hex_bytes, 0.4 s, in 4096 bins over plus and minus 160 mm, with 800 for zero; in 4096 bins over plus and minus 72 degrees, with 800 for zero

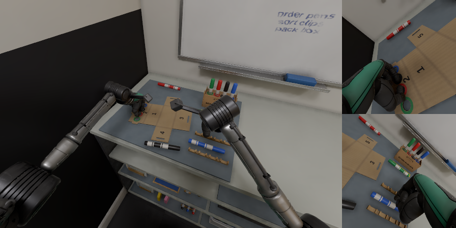R 127 407 323, 0 100 -1, 40 1 92, 0, tips 21 45 80, 17 48 124, 6 44 74, -10 40 66, -22 39 60. L -142 487 515, 0 100 1, -22 1 -98, 3, tips 18 -33 107, 18 -58 108, 6 -44 66, -9 -41 58, -21 -41 53. Base. Head -2 36. Camera 491, 0 69 72, 100 0 0

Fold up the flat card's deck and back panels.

85982B8167D581B7EBFFF8008008008008008008008008008008008008008008007FA7FA7CE8027EC800FFB8008008008008008008017F37E77F47F37F97FE7FC7F2800800800800800
